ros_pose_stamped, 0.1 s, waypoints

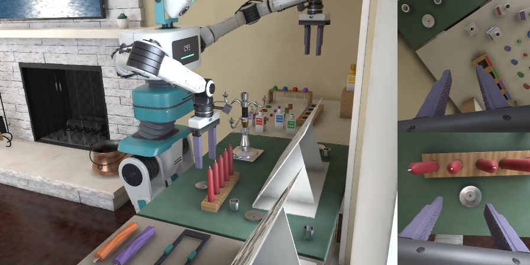R 299 -185 879, -1 0 -100, -10 -99 0, 78. L 519 480 1160, 0 0 -100, -92 39 0, 46. Base. Camera 857 -1291 1426, -44 83 -34, 89 45 -5
right_pose: {position: {x: 0.2993, y: -0.1850, z: 0.8795}, orientation: {x: -0.999, y: 0.051, z: 0.005, w: 0.001}}
right_gripper: {position: 0.0775}
left_pose: {position: {x: 0.5193, y: 0.4804, z: 1.1600}, orientation: {x: -0.553, y: 0.833, z: -0.001, w: 0.001}}
left_gripper: {position: 0.0461}
base: {forward: 0.0000, left: 0.0000, turn_left: 0.000}

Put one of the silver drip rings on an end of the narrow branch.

right_pose: {position: {x: 0.2923, y: -0.2019, z: 0.8342}, orientation: {x: -1.000, y: 0.001, z: 0.000, w: -0.001}}
left_pose: {position: {x: 0.5196, y: 0.4806, z: 1.1595}, orientation: {x: -0.548, y: 0.836, z: 0.000, w: 0.002}}
base: {forward: -0.0001, left: 0.0000, turn_left: 0.000}
